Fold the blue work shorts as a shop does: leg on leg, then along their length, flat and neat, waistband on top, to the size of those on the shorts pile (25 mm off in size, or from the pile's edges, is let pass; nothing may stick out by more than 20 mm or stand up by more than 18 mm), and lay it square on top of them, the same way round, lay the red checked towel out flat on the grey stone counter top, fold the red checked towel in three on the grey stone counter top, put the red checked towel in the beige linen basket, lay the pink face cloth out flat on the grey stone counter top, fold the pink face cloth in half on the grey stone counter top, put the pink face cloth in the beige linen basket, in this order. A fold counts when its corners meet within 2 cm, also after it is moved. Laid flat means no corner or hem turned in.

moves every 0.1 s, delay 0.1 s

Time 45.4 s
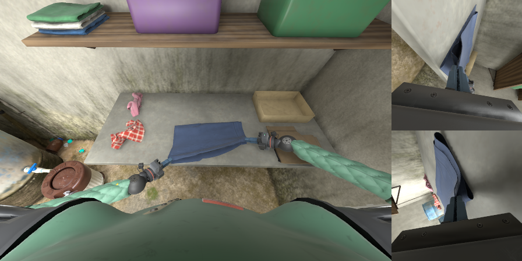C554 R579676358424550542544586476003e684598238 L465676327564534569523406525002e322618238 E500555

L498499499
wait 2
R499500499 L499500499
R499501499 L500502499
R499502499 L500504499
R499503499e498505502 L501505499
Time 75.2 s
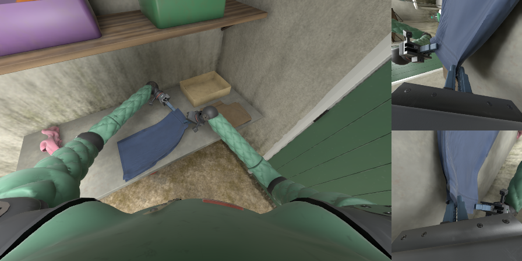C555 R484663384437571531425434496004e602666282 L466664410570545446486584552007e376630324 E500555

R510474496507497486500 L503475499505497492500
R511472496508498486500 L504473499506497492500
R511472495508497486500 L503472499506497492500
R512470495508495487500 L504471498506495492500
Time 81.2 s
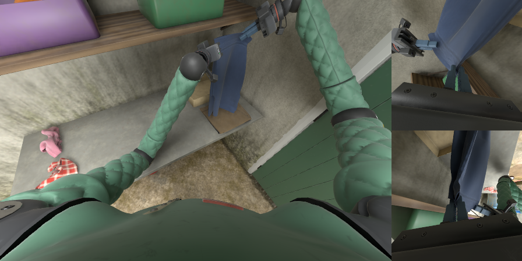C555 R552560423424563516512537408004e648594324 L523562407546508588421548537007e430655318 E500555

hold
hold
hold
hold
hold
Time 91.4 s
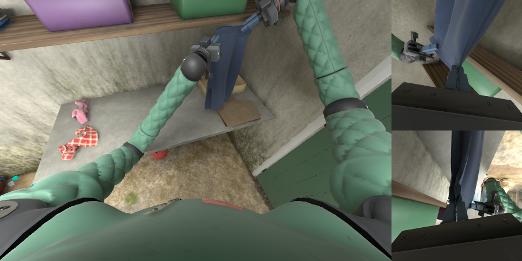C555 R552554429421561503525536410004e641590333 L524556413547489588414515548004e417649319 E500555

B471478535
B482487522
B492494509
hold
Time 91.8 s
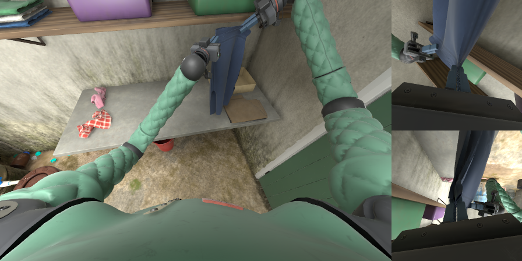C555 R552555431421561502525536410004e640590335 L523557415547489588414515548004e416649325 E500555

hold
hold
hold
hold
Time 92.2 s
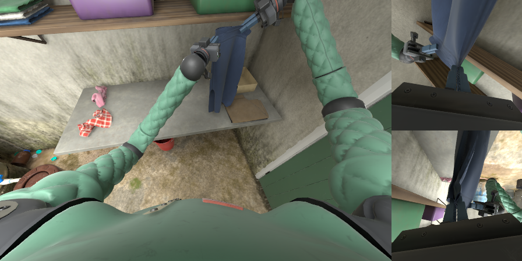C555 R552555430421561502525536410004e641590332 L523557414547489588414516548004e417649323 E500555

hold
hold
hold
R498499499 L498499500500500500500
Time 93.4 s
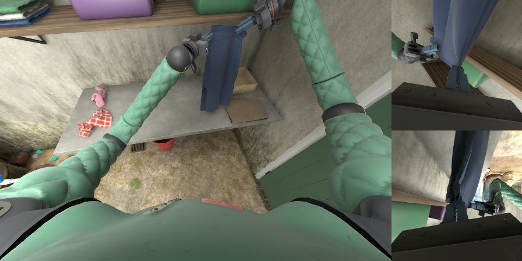C555 R547556430419557513509535407004e642594330 L518556419560494580421512560004e396636330 E500555

R490500499499510504500 L487496508499510504500
R489499498499510504500 L486496509499510504500
R489499499499510504500 L486496509499510503500
R489500499499510504500 L486496509499510503500
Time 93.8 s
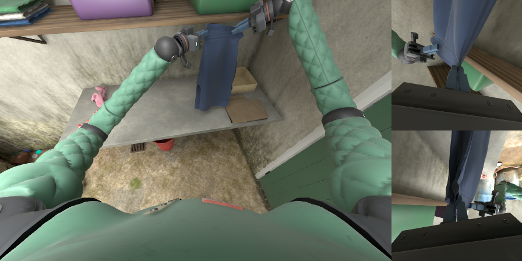C555 R543557430419553526492533406004e644597327 L512555424572499569431508572004e378621334 E500555

R488499499499510504500 L486496509499510504500
R489499499498509504500 L487496508499509504500
R491499499499507503500 L489496506499508503500
R494499499499506502500 L492497504500506502500e482462505
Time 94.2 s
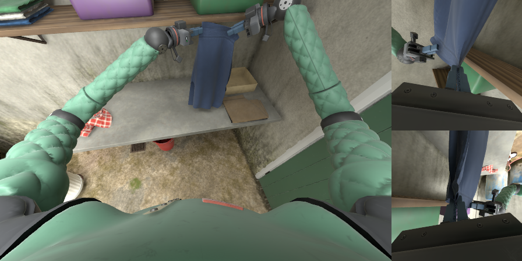C555 R539557430421549536476530408004e644600325 L507554429581504558441506581004e363601336 E500555

R497498498 L495498502500503501500
R499498498
hold
hold
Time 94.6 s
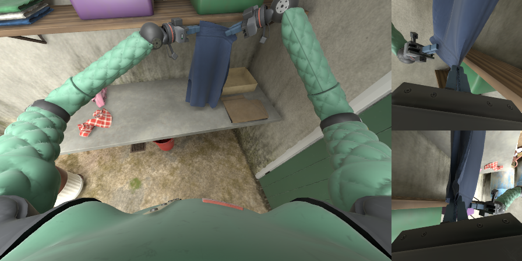C555 R537558430422548540471528409004e644601325 L505553430584506554446506584004e358591337 E500555

hold
L500498497
R499498498 L499498496
L499498496
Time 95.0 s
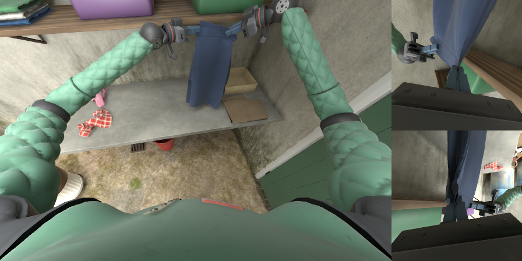C555 R537558430422548540471528409004e644601325 L505553430584506554446506584004e358592337 E500555

hold
hold
R499498499
R499501501500502500500 L500502501
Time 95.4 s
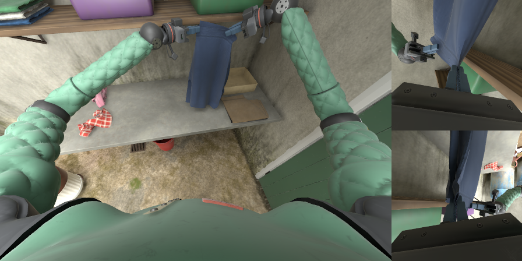C555 R537558430422548540471529409004e644601325 L505553430584506554446506584004e358592337 E500555

R499506503500503501500 L499506504500501500500
R498511504501505501500 L498511506500502501500
R497515504501507501500 L497513507500503501500
R494514499500507501500 L494513501500503501500
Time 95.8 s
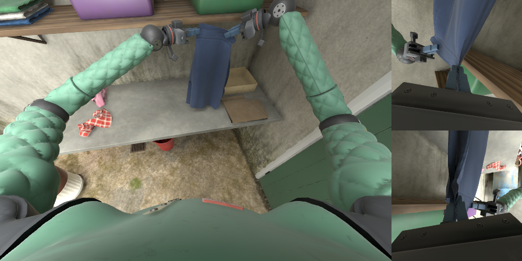C555 R537560432423548542468528410004e644603324 L505556432585506553447506584004e357590337 E500555

R490510493500505501500 L490510495
R486505489 L486505489
R483503487500501500500 L483503486500501500500
R482502486500501500500 L483502485
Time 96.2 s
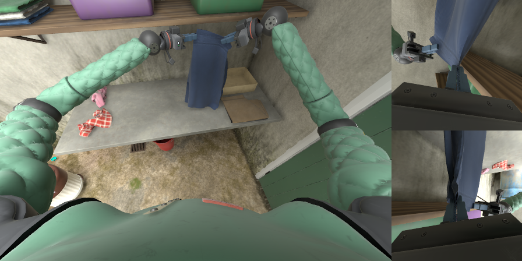C555 R533566431426547549460528413004e643606322 L501562432586507551449505586004e352588334 E500555

R482502485 L483503485500501500500
R484503485 L485504485
R485505484 L486505484
R487506483 L488506482
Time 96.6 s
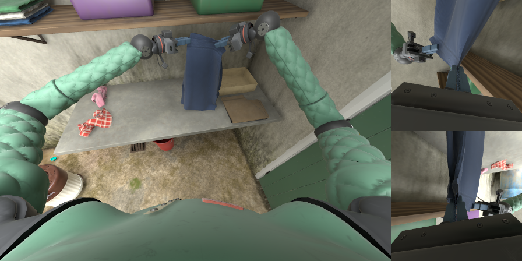C555 R526568426427547549459528413004e642608322 L494563427587507550450505586004e345586327 E500555

R489507482 L489507481e489498488
R491507481 L492507480
R493507481 L495507479
R497508480 L498508479
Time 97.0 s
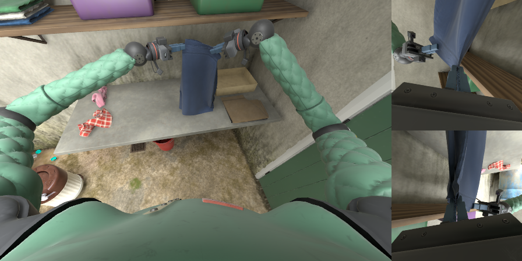C555 R520572418427547549460528413004e642612320 L488567419587507549450505587004e339586320 E500555

R500509479 L500509479
R502509479500501499500 L502509479
R503509479 L504508479501501499500
R503508479 L504509479
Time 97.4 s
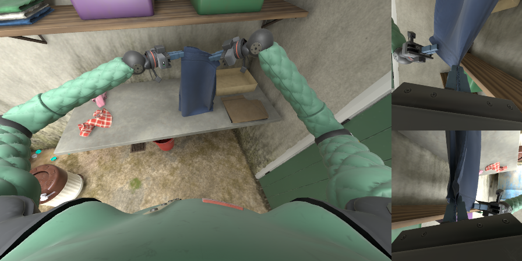C555 R519576411427547550459528413004e644614316 L487571412587507549450505587004e336590315 E500555

R503508480 L503509478
R502509480 L502510479
R502509481500499499500 L502510479500500499500
R500509482 L501510480500499498500
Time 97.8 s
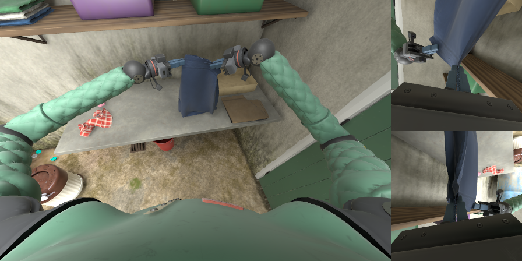C555 R519581402428548550459529413004e648616310 L488577403587506549451505587004e335596310 E500555

R498509482501498498500 L499511480500498498500
R497509484501498498500 L497511482500498498500
R496509484500498498500 L496511482500498498500
R495509484500498498500 L495511482500498498500
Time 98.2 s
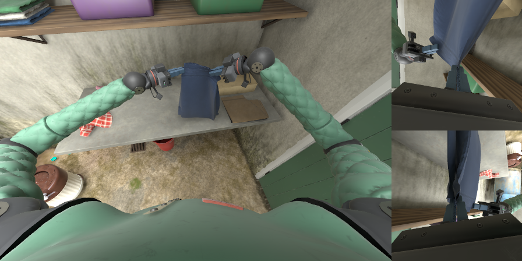C555 R519586395428549548462530413004e650618306 L487582395586504551449507586004e335606302 E500555

R494509484500498498500 L494511482501498498500
R494508485500498498500 L494511483501498498500
R494509485500498498500 L494511482500498498500
R494509485500498498500 L494511482500498498500
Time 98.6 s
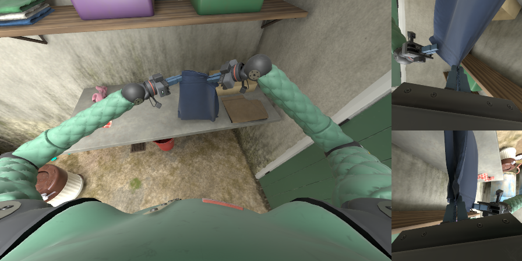C555 R516590389428552546466531411004e651619304 L484587388584501554447508584004e334615292 E500555

R494508486500498498500 L494511482500497497500
R494508486501497497500 L494511482500496497500
R494507486501496497500 L494511483501496496500
R494507486501496497500 L495511483501496496500
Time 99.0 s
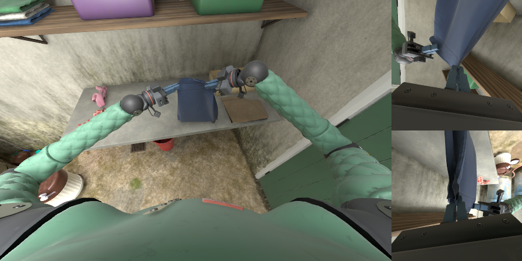C555 R513594384428554544469532410004e651620303 L481592382582499557444510582004e335624280 E500555

R494507487501496496500 L494512483501496496500
R493507487501497496500 L494511483501496496500
R493507486501497497500 L494511483500496496500
R493507486501496497500 L494511483500496496500
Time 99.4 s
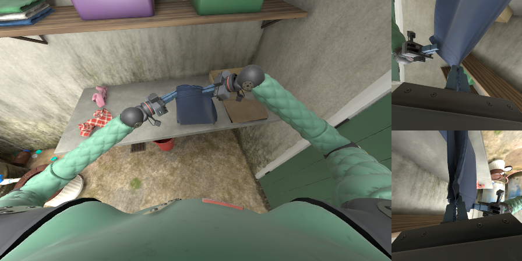C555 R510598378429558540477535409004e650620304 L478598375578493562439513578004e339635266 E500555

R493506488501496496500 L494511483501496497500
R493507488500496496500 L493511482501496497500
R493507488500497497500 L493511483500496496500
R494505489501497498500 L495509487500497497500
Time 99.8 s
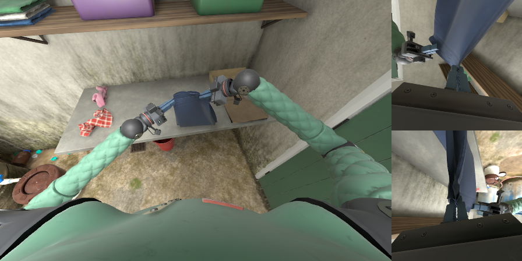C555 R506602373430561537484537408004e649621306 L475604368574489566436516575004e344643250 E500555

R496503492501498498500 L497506490500498498500
R498500496500499499500 L498503494
hold
hold
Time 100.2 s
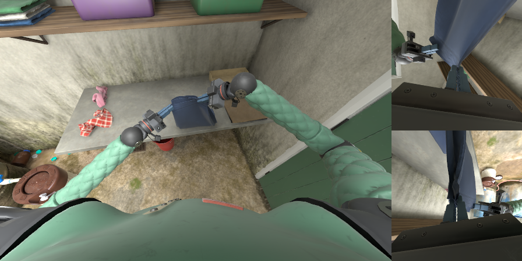C554 R504604370431563535488538408004e648621307 L473607364572487568434518573004e347647241 E500555

hold
R501498498
hold
L501498499
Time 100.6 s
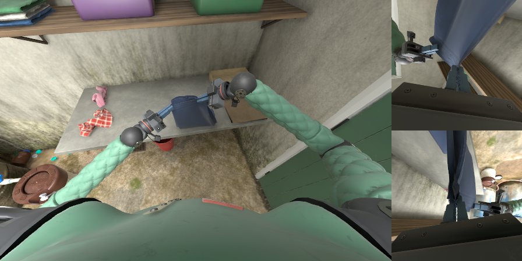C555 R504604370431563535488538408004e648621306 L473607364572487568434518573004e347647241 E500555

R502499498
hold
hold
hold
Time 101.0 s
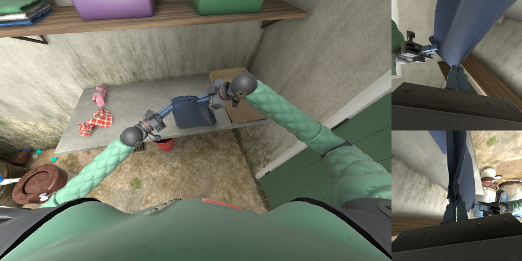C555 R505604370431563535488538408004e648621306 L473607364572487568434518573004e347647241 E500555

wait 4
R501501496 L501502496
R502505493 L502506493
R502510490501500500500 L502510490501500500500
R503513488 L502513487
R503514487501500501500 L503515487501499500500
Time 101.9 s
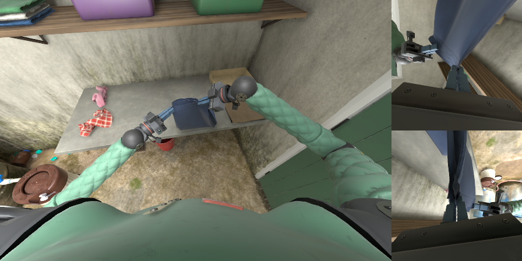C555 R505607368431563535488538408004e649622303 L474610362572486568434517573004e347647238 E500555

R503516486 L503516487
R503515486501500500500 L503515487501500500500
R503515487501500500500 L503515487
R503515488501500500500 L502516487
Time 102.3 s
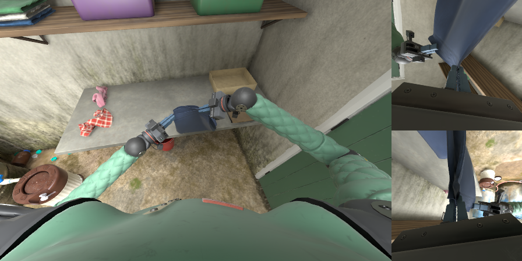C554 R506613363430562536487539409004e652625297 L474616357571486569433517573004e349648230 E500555

R503515487 L502516487501500500500
R503514486501500500500 L503514487
R503514487 L503514487
R502512489 L502512489
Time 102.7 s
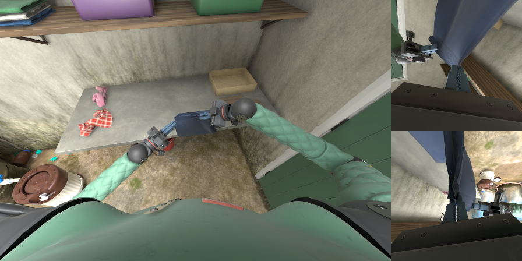C554 R507620358430562537487540409004e654627290 L475623352572485568434516573004e349648224 E500555

R502508492501500500500 L501508492501500501500
hold
L500500498500500500500
hold
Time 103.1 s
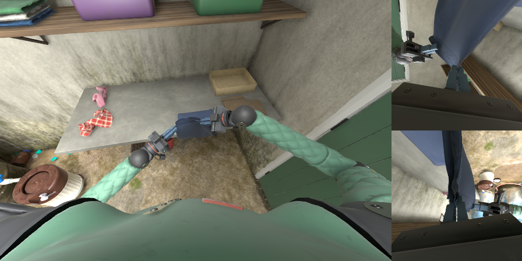C554 R508625354430561538487541410004e656628286 L476628349572485568434514573004e349648221 E500555

L500499499
hold
hold
R500499499 L499499499
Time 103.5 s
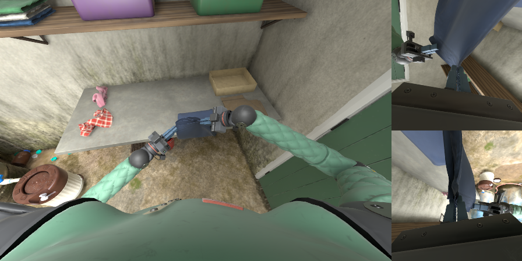C554 R508625354430561538487541410004e656628285 L476628349572485568434515573004e349648221 E500555

hold
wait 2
L500499499
R500498499
R499497502 L499498502499500500500
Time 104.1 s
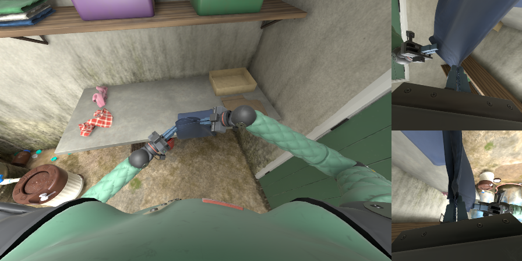C554 R507626355430561538487541410004e656628286 L476628349572485568434515573004e349647221 E500555

R498494508498500500500 L497495508498500500500
R496492516496500499500 L496492516496500499500
R494491524494501498500 L494491524494500499500
R493491529493501498500 L492491528493500499500
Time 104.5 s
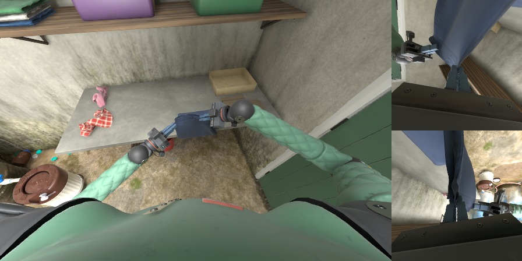C554 R506623360431563535487537408004e654628290 L475626354572487569434519573004e348648226 E500555

R493493530492501498500 L492492529493500498500
R493494529493501498500 L493494528493499498500
R493495529493501498500 L493496528493499499500
R493496529493501498500 L493497527493500499500
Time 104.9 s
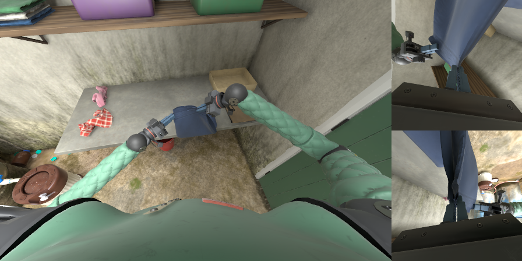C555 R504622371433568529487528405004e647626303 L472624365571492570434527570004e347647237 E500555

R493497529492502498500 L493498527492500498500
R494500528492502498500 L493500527490500498500
R494502525492502499500 L494502525488500498500
R495505524492502499500 L494505523487500498500
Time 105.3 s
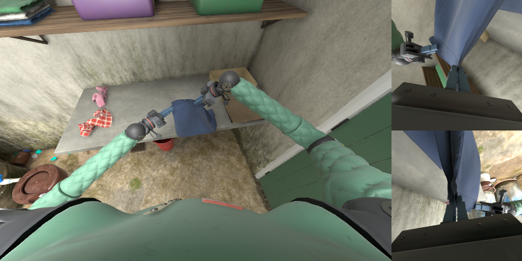C555 R500622386436574521485515402004e639624314 L469624379571501570435539565004e345644249 E500555

R495508524491502498500 L494507522487500497500
R496511524491502498500 L494511523486500497500
R495513524491502498500 L495513523487500498500
R495514524491502498500 L495514523487500498500
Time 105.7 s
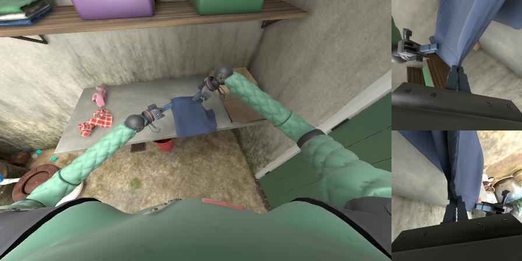C555 R498625396438577513483503402004e631623321 L467628388572511569437552557004e342640259 E500555

R496514524491502498500 L495515522487500498500
R496515523491501498500 L495516521486500498500
R496516521491502498500 L496515520486500497500
R496516520491502498500 L496515519487500497500
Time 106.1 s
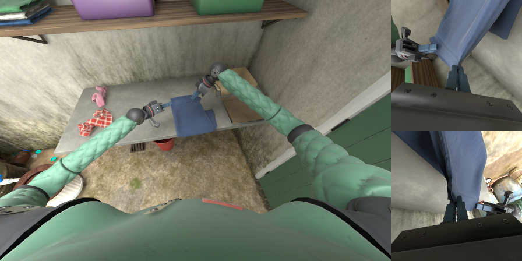C555 R496634407441580502481488403004e623623328 L464637400572524565439566544004e341635269 E500555

R497517519492502499500 L496516518487500498500
R497519519492503499500 L496519518487500498500
R497521520492504499500 L496521518487500498500
R496522519491503499500 L496522518487500498500
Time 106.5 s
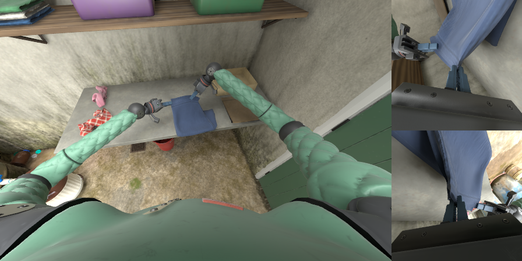C555 R494641415442581494477477405004e615623332 L463644407573532560442575532004e340631278 E500555

R497524519491503499500 L496523517487500498500
R497524518492503499500 L496524516486499498500
R498523516492503499500 L497523514487499498500
R499522514492503499500 L497521513487500497500
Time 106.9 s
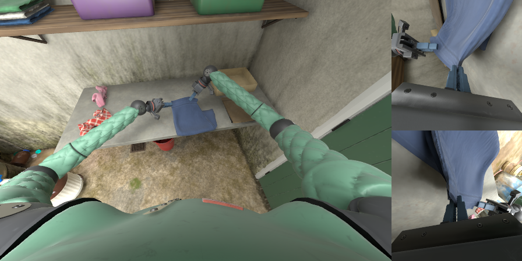C555 R492654425442580484473463411004e606624336 L461656416575542552445582513004e343630285 E500555

R499520512492503499500 L498519511487500497500
R499520512492504499500 L498520511487500498500
R498522512492504499500 L497522512488500499500
R499524512491504499500 L498524511488500498500
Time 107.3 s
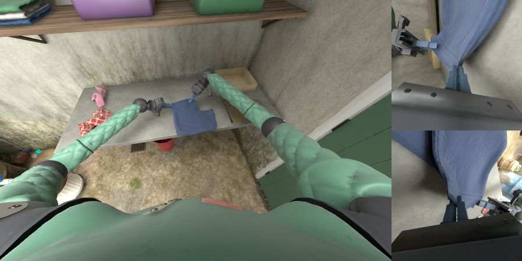C555 R491664431442578477468452418004e597625339 L460666422577548543448585497004e348632291 E500555

R499525512490504499500 L497525511488500498500
R500521510492504500500 L498521508489500498500
R500514505494503500500 L499514504491500499500
R501506501496502500500 L500506500494500500500
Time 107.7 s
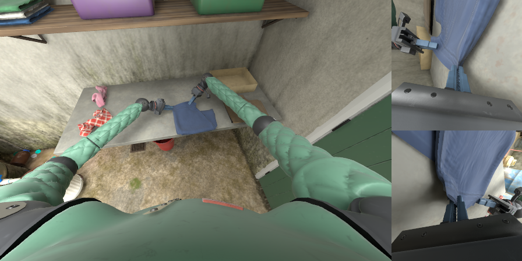C555 R490675435441575469464441427004e587625341 L459676426579552534451586483004e355635296 E500555

L500500499
hold
hold
hold
